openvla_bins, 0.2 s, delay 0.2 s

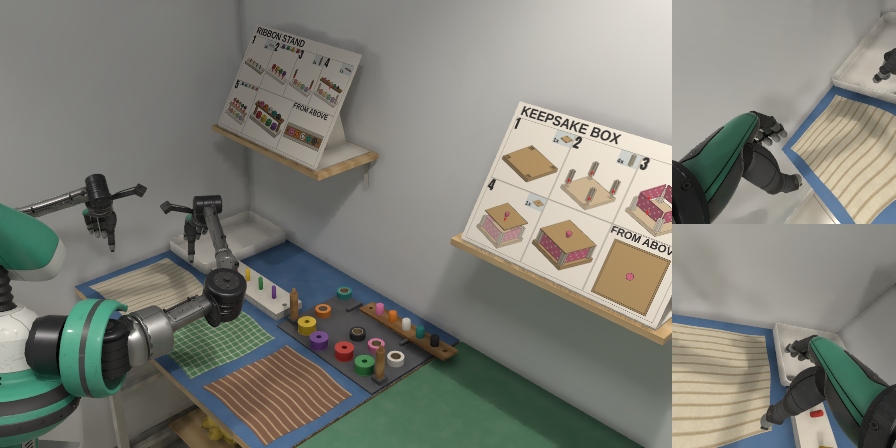R -411 65 2079, -21 86 46, -24 -50 83, 96, tips 15 -12 123, 21 106 124, 4 106 125, -13 107 122, -28 104 102. L -602 41 1970, 0 88 48, 38 44 -81, 62, tips 15 -8 125, 21 -85 126, 4 -85 125, -12 -86 122, -27 -88 109. Base. Camera 1165, 1 -88 -47

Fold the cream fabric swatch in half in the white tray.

119 125 135 128 129 115 255 128 128 128 128 128 128 128 128 128 128 128 128 128 128 128 128 128 128 128 128 128 165 128 128 128 128 128 128 128 128 128 128 128 128 128 128 128 128 128 128
